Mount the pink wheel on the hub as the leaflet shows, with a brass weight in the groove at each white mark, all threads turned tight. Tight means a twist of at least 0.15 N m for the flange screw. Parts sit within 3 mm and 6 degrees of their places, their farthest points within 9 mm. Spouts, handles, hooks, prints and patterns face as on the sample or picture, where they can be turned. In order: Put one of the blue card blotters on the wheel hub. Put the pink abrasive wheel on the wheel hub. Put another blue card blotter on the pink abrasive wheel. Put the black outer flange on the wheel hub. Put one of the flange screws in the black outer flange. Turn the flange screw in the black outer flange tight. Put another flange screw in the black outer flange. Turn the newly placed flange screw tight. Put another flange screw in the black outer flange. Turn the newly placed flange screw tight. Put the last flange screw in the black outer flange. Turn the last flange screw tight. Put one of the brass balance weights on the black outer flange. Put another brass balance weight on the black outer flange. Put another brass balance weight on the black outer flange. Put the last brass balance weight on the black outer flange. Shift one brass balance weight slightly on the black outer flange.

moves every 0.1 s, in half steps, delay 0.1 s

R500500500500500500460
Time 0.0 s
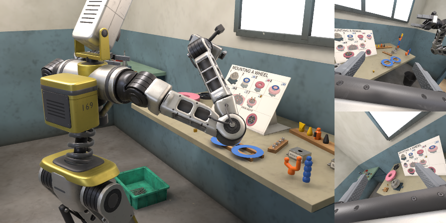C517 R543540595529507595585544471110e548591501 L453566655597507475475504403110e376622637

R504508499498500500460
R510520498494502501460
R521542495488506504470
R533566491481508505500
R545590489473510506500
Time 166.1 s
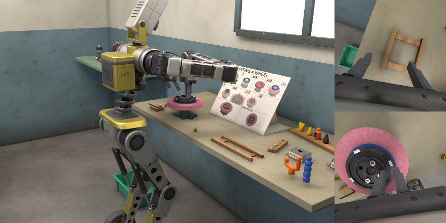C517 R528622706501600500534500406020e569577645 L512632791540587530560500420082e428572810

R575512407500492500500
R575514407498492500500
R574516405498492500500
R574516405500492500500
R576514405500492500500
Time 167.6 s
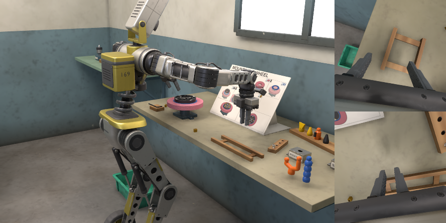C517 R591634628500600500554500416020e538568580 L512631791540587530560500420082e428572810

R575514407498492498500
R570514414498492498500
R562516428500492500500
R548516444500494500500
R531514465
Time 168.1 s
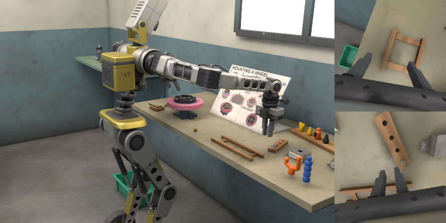C517 R610638604500600500560500420020e542570583 L512631791540587530560500420082e428572810

R516508485498498498500
R506504497
hold
hold
R500500500
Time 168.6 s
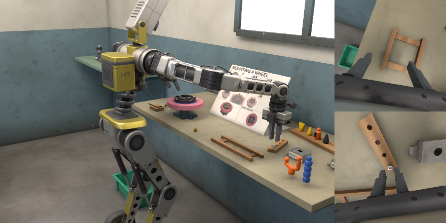C517 R614640599500600500562500421020e544571585 L512632791540587530560500420082e428572810

R500502500
R500508500
R500518500502500500500
R502526500
R502524500
R500520500
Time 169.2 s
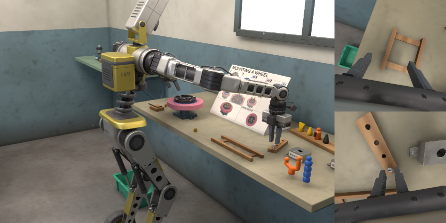C517 R614642598500600500562500421020e545572586 L512632791540587530560500420082e428572810

R500514500
R500508500
hold
hold
hold
R500500500500500500480
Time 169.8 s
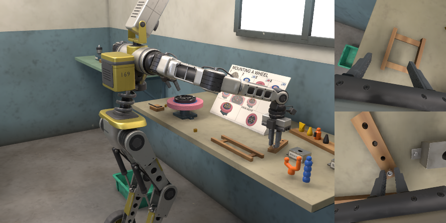C517 R614647598500600500562500421020e545573586 L512632791540587530560500420082e428572810

hold
hold
hold
R500498502
R500492502
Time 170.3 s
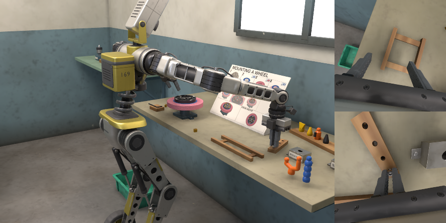C517 R614646598500600500562500421011e545573586 L512632791540587530560500420082e428572810

R499478504500492500500
R493458509500480498500
R485436521497464496500
R477418532495444493500
R472412543493428491500
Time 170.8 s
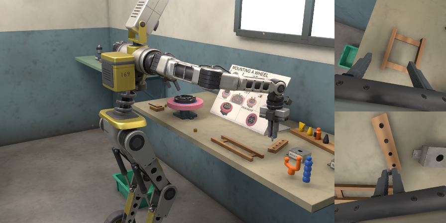C517 R613638601502600500573498432011e543570584 L512632791540587530560500420082e428572810

R467412550490420489500
R461426559490416487500
R452446570488414488500
R446470581486414488500
R442488592486414488500
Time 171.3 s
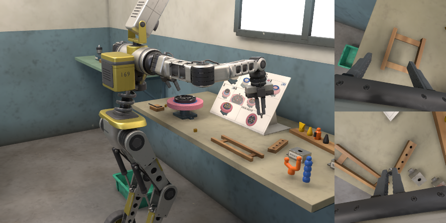C517 R601616618517598496598483509011e534565578 L512631791540587530560500420082e428572810

R437498599486414490500
R435500601484414490500
R435502601486414490500
R433500600487414492500
R431500600487414496500
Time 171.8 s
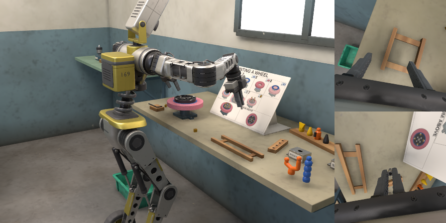C517 R584615645529596501558481580011e536566579 L512632791540587530560500420082e428572810

R431502602488414498500
R431502602486414500500e566522559
R429500602486414502500e570520572
R429500600486414502500e570518586
R426502599484414502500e569520605
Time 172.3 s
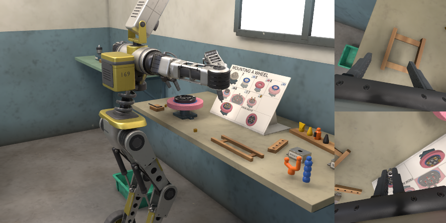C517 R565615673525596512480493598011e552571593 L512631791540587530560500420082e428572810

R426502599485414504500e563516618
R428502598485414506500e552512625
R428502596485414506500e541508631
R428500596485414504500
R428500594485414504500
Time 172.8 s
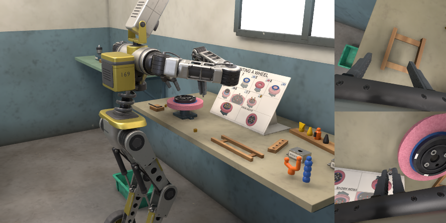C517 R545616699510599511415503552011e568575625 L512632791540587530560501420082e428572810

R429502592485414506500
R434510583485418506500
R444516571488426504500e483480600
R460520553492442503500e485478569
R477518532496462503500
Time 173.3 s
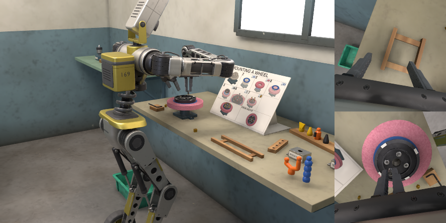C517 R530618720501600501401501485011e567574659 L512631791540587530560500420082e428572810

R490514514500480502500
R497508505
hold
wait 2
R502500500
R502504500
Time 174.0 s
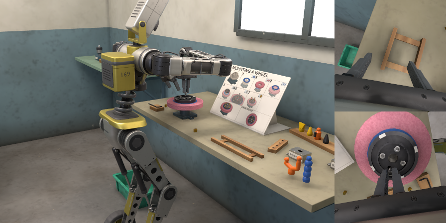C517 R526621725500600500406500467011e566573665 L512632791540587530560500420082e428572810

R502508502
R502512502
R502512500
R500510500
R500510500
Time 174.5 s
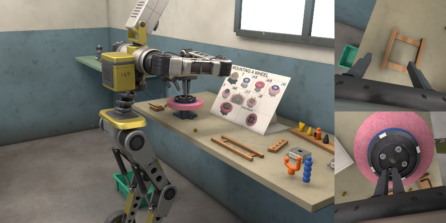C517 R527623725500600500405500467011e566575664 L512632791540587530560500420082e428572810

R500510500
R500508500
R500506500
hold
hold
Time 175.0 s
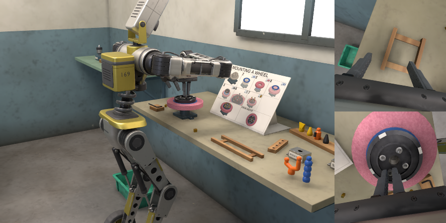C517 R527625725500600500405500467011e566576664 L512632791540587530560500420082e428572810

R500500500500548500500
R500500500500598500500
R500500500500616500500
R500500500500616500500
R500502500500618500500
